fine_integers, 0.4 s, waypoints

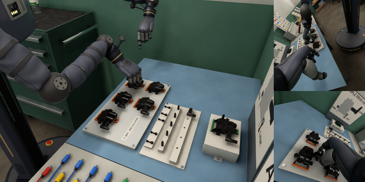R 524 34 37, 11 10 -99, 87 -49 5, 2, tips 16 35 124, 16 58 125, 7 45 63, -10 43 56, -22 42 51. L 571 296 121, 0 0 -100, 35 94 0, 45, tips 15 -6 124, 15 -88 126, 6 -44 74, -10 -40 66, -22 -39 60. Base. Camera 533 -740 552, 0 81 -59, 100 -1 -2
52385,3430,3715,-26827,-15643,-2200,155,1590,3475,12397,1633,5774,12505,668,4487,6270,-993,4288,5596,-2194,4158,5122,57053,29630,12058,5624,30866,-28,4481,1516,-580,12438,1496,-8772,12564,622,-4350,7398,-975,-4021,6598,-2170,-3904,5961,0,0,0

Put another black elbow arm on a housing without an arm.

52440,3437,3080,-26828,-15648,-2205,32,1732,4570,12034,1780,4756,12147,664,4486,6258,-1004,4314,5591,-2155,4160,5111,57008,29614,12071,5625,30864,-27,4564,1522,-545,12436,1501,-8811,12560,622,-4316,7325,-978,-4111,6525,-2154,-3905,5971,-2,-1,2
